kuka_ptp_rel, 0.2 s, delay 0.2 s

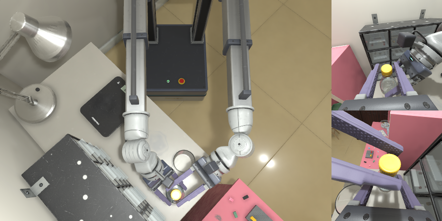R joints -2 168 207 32 -59 130, 945 -31 130, 50 47 -73, 68 -73 -1, 58. L joints -2 189 172 64 -55 106, 943 -36 218, 55 -75 -36, -80 -59 1, 41. Torso joints 765. Camera 903 -61 974, -28 0 -96, 0 100 0

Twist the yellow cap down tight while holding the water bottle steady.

R: GRIP(47.0)
L: PTP_REL {A1 -2.72, A2 -9.2, A3 -9.1, A4 -12.80, A5 9.68, A6 15.38}
L: GRIP(23.2)
